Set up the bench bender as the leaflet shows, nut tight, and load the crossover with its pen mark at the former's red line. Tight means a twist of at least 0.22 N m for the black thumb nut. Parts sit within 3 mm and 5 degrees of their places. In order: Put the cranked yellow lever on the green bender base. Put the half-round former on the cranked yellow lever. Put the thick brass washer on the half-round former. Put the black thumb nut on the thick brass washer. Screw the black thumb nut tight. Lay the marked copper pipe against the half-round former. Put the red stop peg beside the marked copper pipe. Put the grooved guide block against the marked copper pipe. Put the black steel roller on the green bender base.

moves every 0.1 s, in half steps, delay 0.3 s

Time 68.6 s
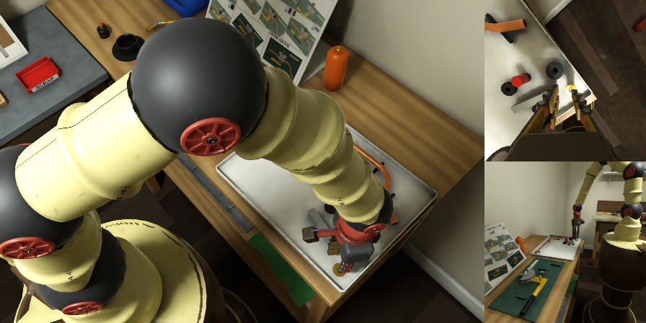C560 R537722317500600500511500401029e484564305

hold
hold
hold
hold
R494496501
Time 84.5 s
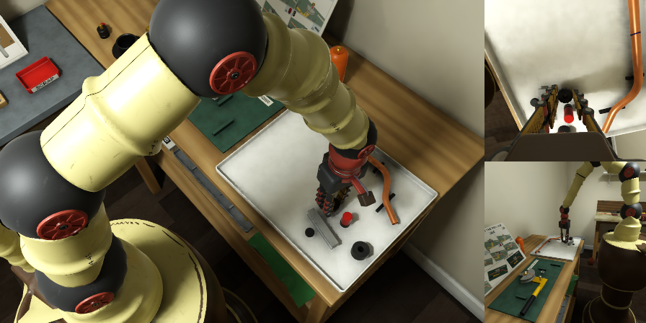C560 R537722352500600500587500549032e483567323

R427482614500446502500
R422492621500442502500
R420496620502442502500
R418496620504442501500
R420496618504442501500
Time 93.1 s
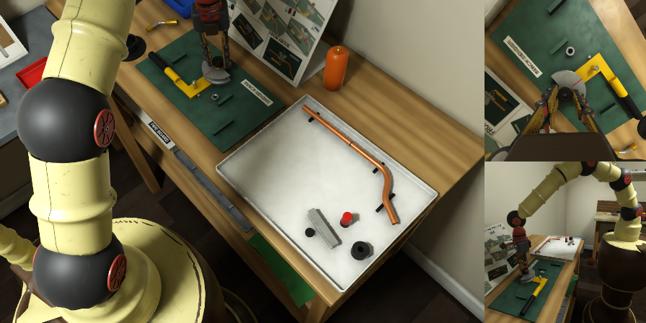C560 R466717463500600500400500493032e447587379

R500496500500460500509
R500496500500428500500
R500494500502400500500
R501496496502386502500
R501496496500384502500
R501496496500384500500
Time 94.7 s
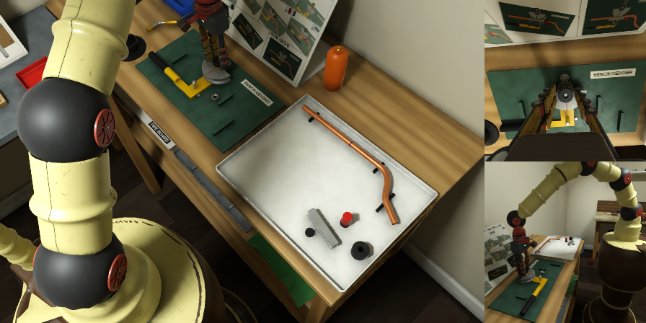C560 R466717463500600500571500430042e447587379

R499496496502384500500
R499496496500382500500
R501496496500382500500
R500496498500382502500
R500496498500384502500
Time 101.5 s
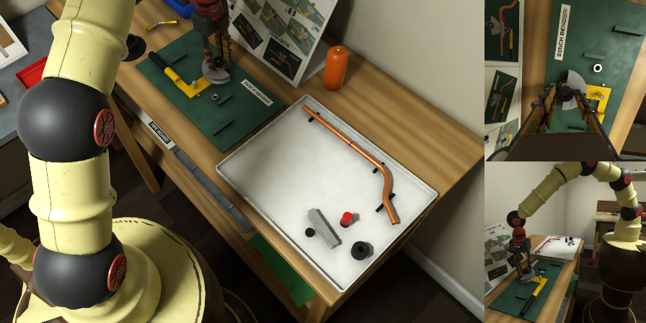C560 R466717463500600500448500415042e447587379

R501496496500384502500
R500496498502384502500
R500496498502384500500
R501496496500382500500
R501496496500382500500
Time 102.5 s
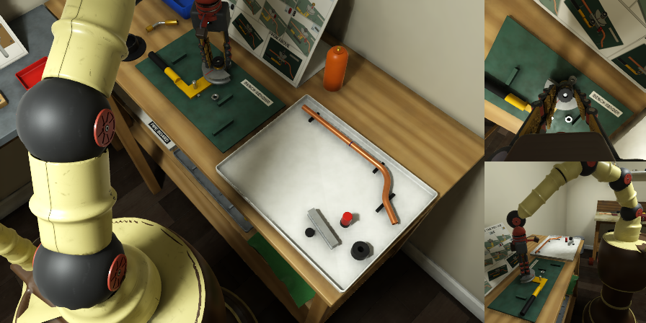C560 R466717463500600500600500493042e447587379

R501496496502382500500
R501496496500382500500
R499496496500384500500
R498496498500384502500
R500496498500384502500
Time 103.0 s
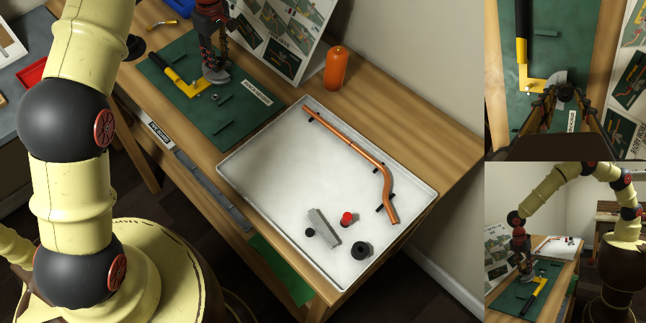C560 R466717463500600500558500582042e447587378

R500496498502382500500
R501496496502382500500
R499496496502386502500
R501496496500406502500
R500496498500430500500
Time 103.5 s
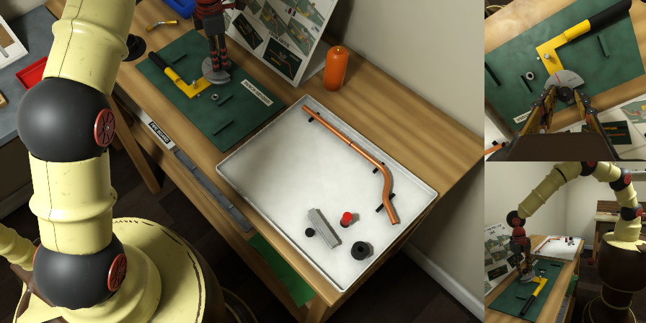C560 R466717463500600500461500592042e447587379

R500496498500462500500
hold
hold
hold
R501496496500518500487
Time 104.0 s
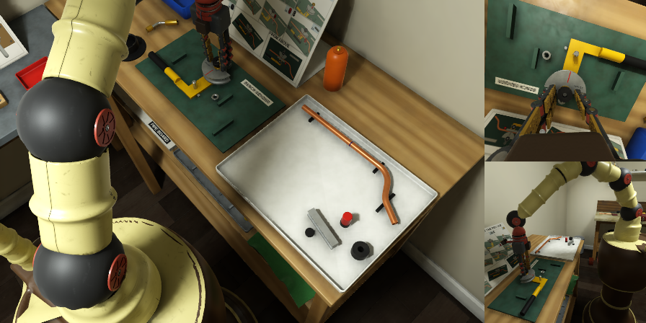C560 R466717463500600500414500551042e447587379

R501496496500540500500
R500496498500574498500
R500496498500600498500
R500496498500614498500
R501496496500616500500
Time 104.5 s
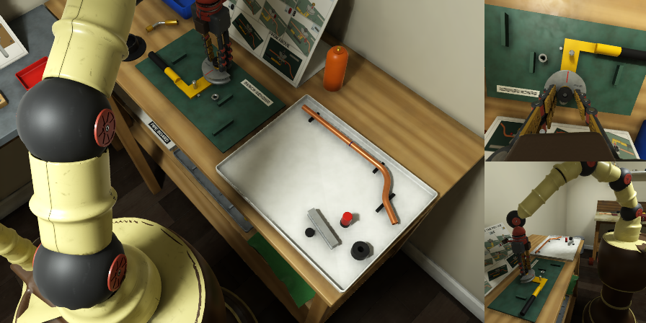C560 R466717463500600500425500566038e447587379

R501496496500618500500
R499496496500618500500
R499496496500618498500
R498496498500616498500
R498496498500616500500
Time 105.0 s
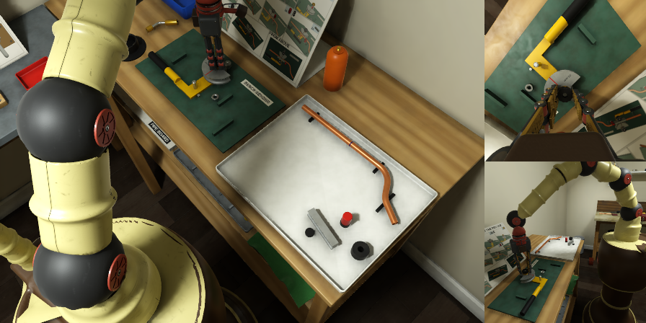C560 R466717463500600500515500599033e447587379

R498496498500618500500
R498496498500618500500
R498496498500618500500
R498496498500618500500
R498496498500618498500
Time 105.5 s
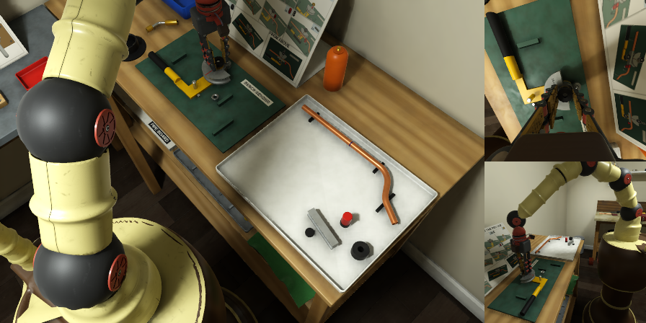C560 R466717463500600500595500530032e447587379

R498496498500616498500
R498496498500616498500
R498496498500618500500
R498496498500618500500
R498496498500618500500
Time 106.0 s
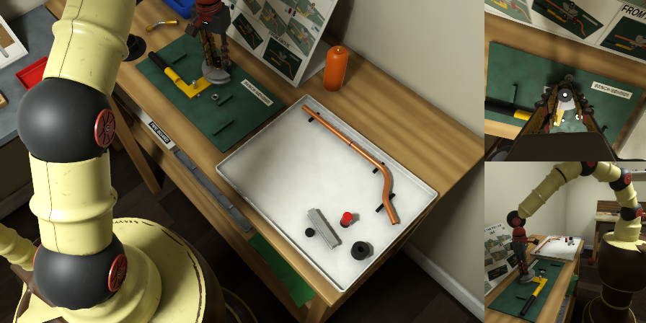C560 R466717463500600500582500442032e447587379

R498496498500618498500
R498496498500618498500
R498496498500616500500
R500496498500616500500
R500496498500618500500
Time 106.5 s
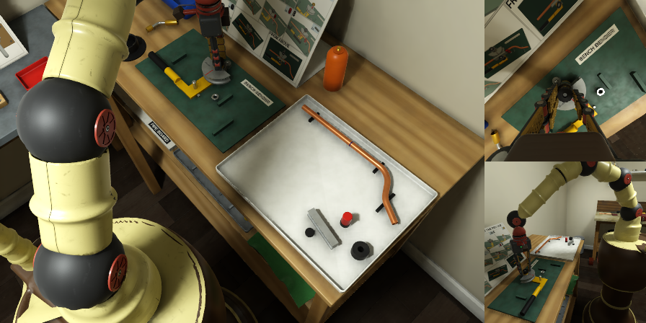C560 R466717463500600500493500400032e447587379

R500496498500618500500
R500496498500614498500
R500496498500594498500
R500496498500570498500
R500496498500538500500
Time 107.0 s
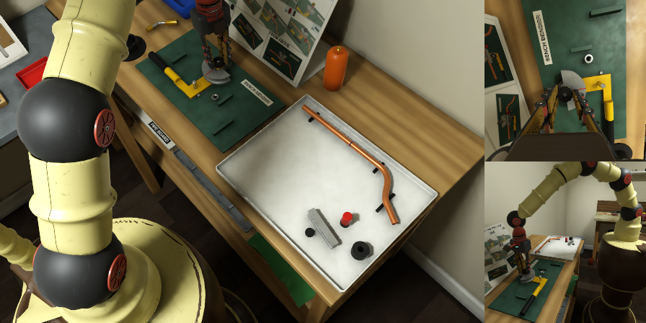C560 R466717463500600500411500454032e447587379

R500496498500516500500
hold
hold
R500496498502480500514
R500496498502454500509
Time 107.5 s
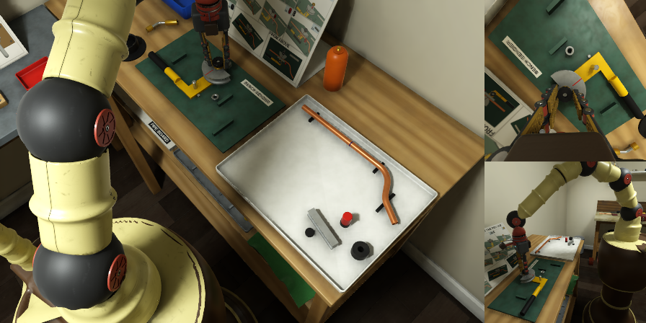C560 R466717463500600500400500495032e447587379

R500496498500420500500
R500496498500394500500
R500496498502378500500
R501496496502374502500
R501496494500374502500
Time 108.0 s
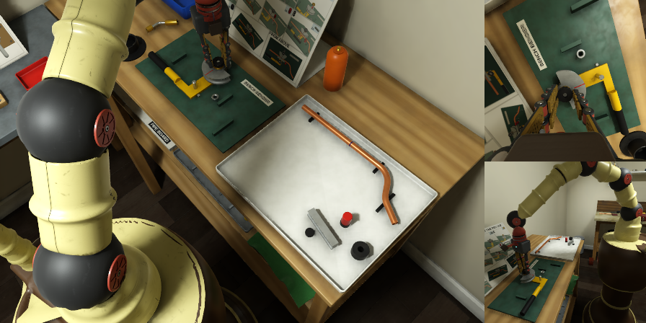C560 R466717463500600499410500457033e447587379

R501496496500374500500
R498496498500374500500
R498496498500374502500
R501496496500374502500
R501498496502374502500
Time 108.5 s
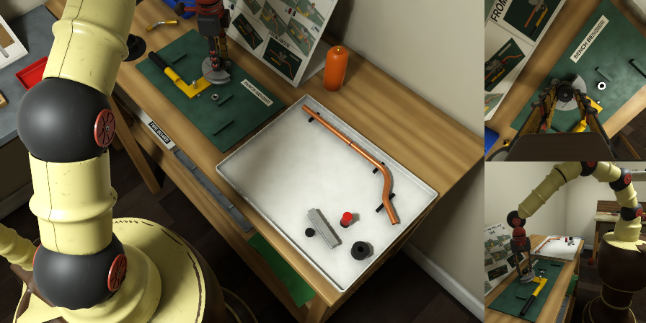C560 R466717463500600500496500400042e447587379

R501496496502374500500
R501496496500374500500
R500496498500374500500
R500496498500374502500
R500496498502374502500
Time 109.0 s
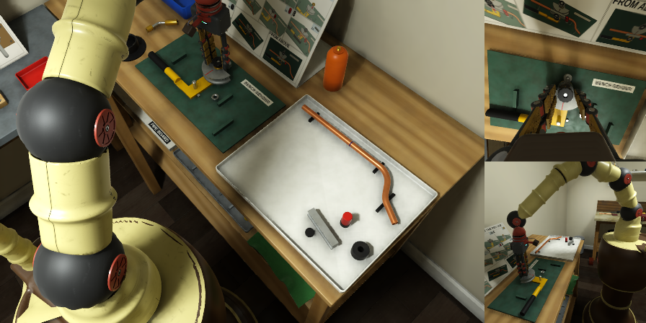C560 R466717463500600500587500451042e447587379

R501496496502374500500
R499496496502374500500
R498496498500374500500
R500496498500374500500
R500496498500374500500
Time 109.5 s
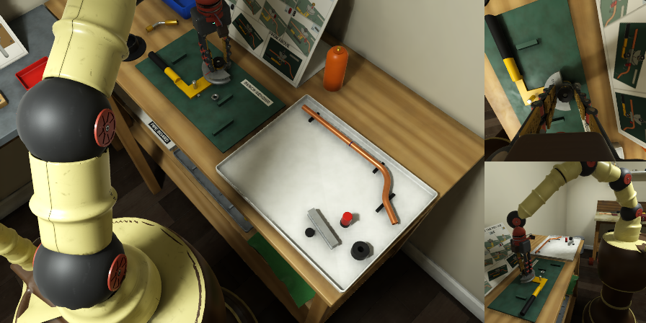C560 R466717463500600500583500556042e447587379

R501496496502374502500
R501496496502374502500
R501496496500374500500
R500496498500378500500
R498496498500398500500
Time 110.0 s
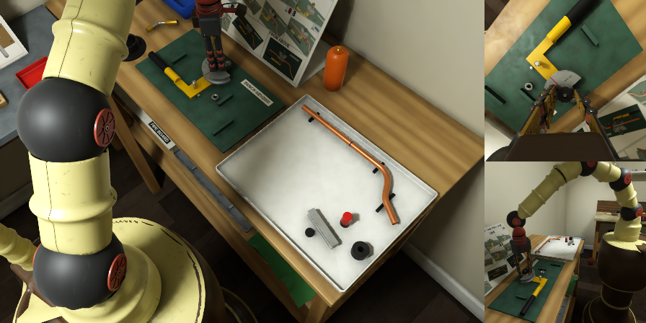C560 R466717463500600500488500599042e447587379

R500496498502426502500
R501496496502460500500
R501496496500484500500
hold
hold
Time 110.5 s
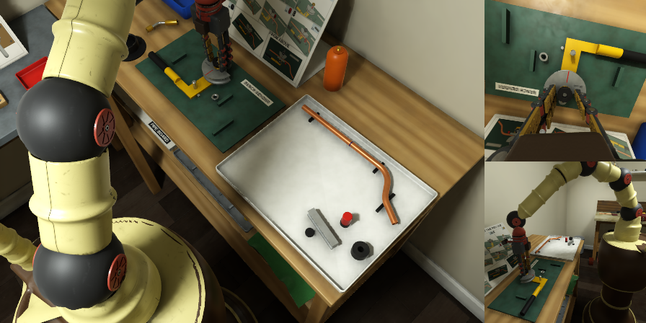C560 R466717463500600500417500555042e447587379

hold
R501496496502518500460
R501496496500540500500
R501496496500574500500
R500496498500598500500
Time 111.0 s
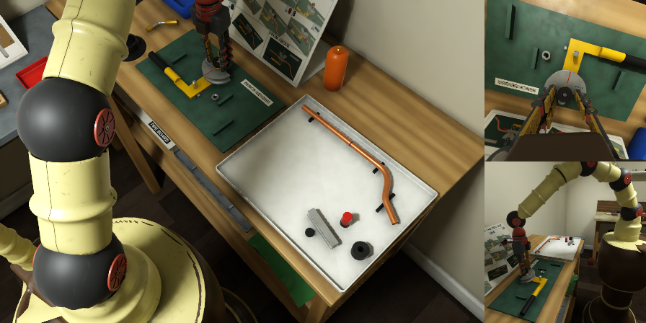C560 R466717463500600500415500553042e447587379

R500496498500612498500
R500496498500614498500
R500496498500614498500
R500496498500614500500
R500496498500616500500
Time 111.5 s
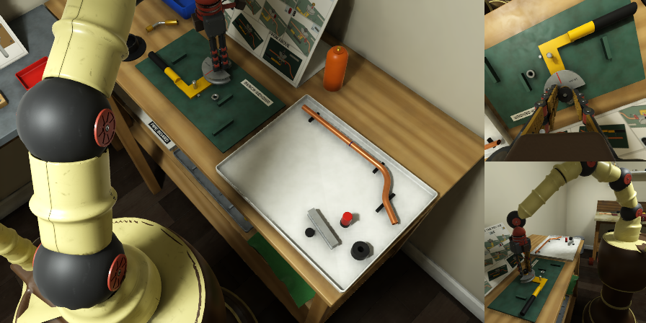C560 R466717463500600500474500597033e447587379

R500496498500616500500
R498496498500616500500
R498496498500614500500
R498496498500614500500
R498496498500614498500
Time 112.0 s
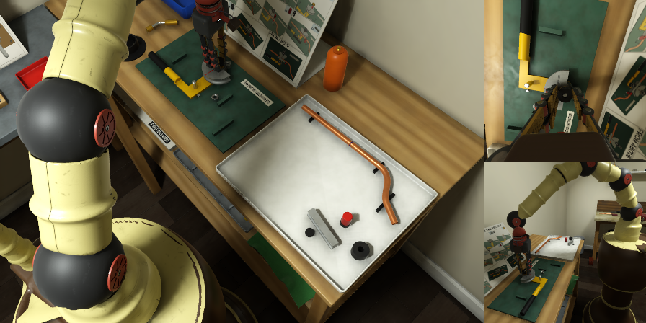C560 R466717463500600500567500574032e447587379

R498496498500616498500
R498496498500616498500
R498496498500616498500
R498496498500614498500
R498496498498614498500
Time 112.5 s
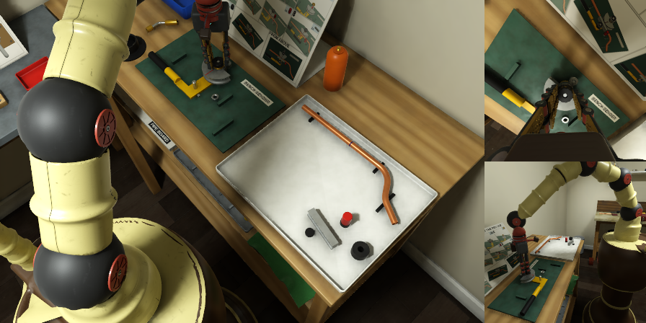C560 R466717463500600500599500483032e447587379

R498496498498612500500
R498496498498596500500
R498496498500580498500
R498496498500570498500
R498496498498568500500
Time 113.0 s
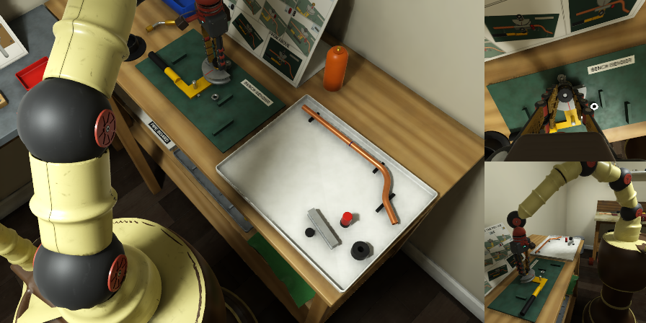C560 R466718463500600500540500408032e447587379

R498496498500568500500
R498496498500568500500
R498496498500568500500
R498496498500566500500
R498496498500552500500
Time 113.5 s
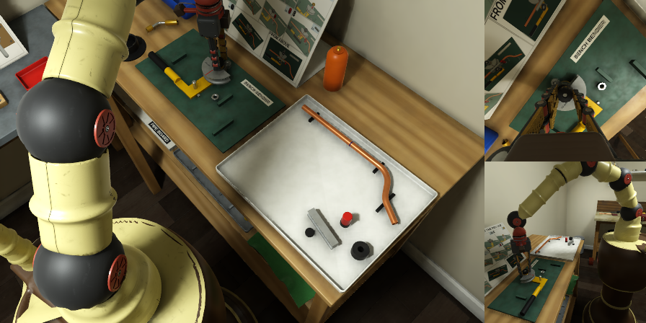C560 R466718463500600500480500402032e447587379

R498496498500536500500
R500496498500528500500
R501496496500494500500
hold
hold
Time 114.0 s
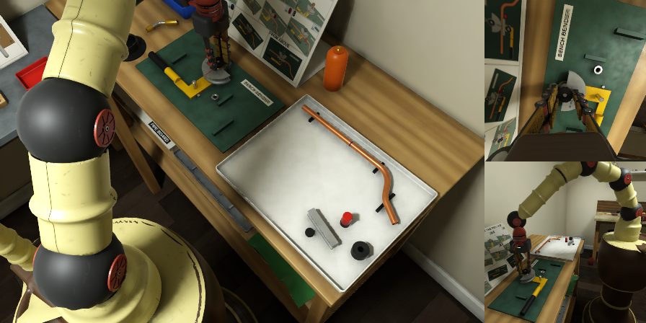C560 R466718463500600500441500419032e447587379

hold
hold
R501496496500498500514
R500496498500498500512
hold
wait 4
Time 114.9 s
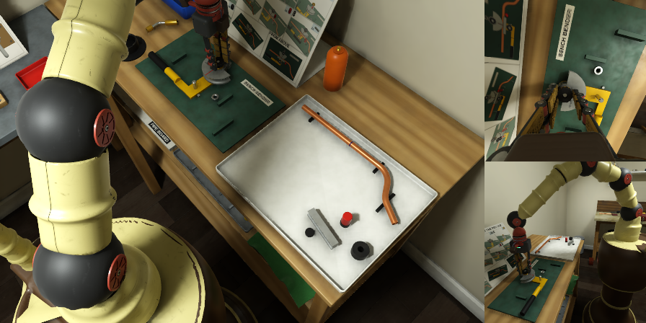C560 R466718463500600500444500417032e447587379

R499496496
R501488496
R501466494
R513444488
R539434467502502500500
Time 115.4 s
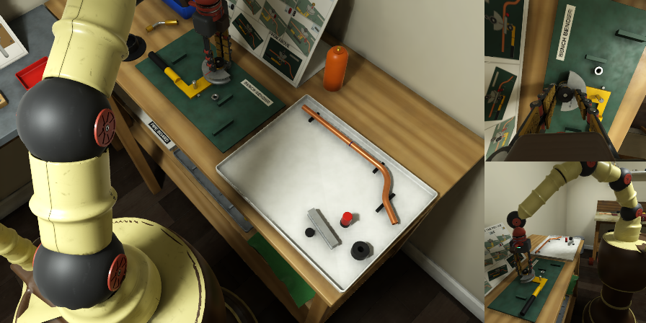C560 R466718463500600500445500417044e447587379

R569446441500506500500
R598468420500508500500
R610490410500508502500
R617502406500508502500
R616504405498508500500
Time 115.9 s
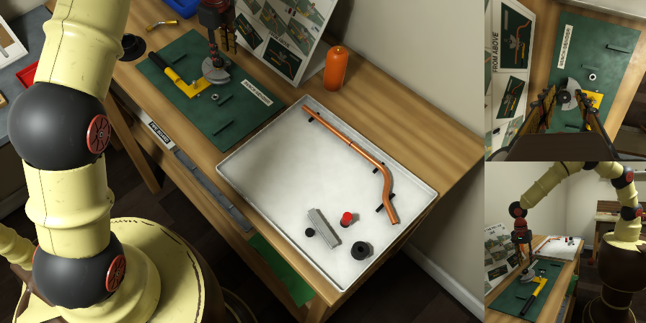C560 R473707457500600501443501418044e450579372

R616502405498508498500
R615502407498508498500
R616502405498508500500
R616502405498508500500
R617502406500506498500
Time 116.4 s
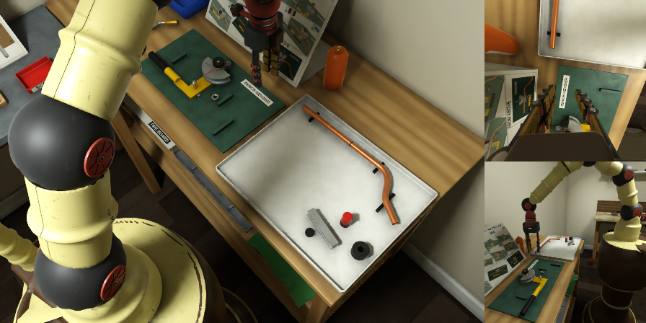C560 R502707435499600501438500422044e463573360

R617502406500506498500
R616502405498508498500
R616502405498508500500
R617504408498508498500
R615504409498508498500
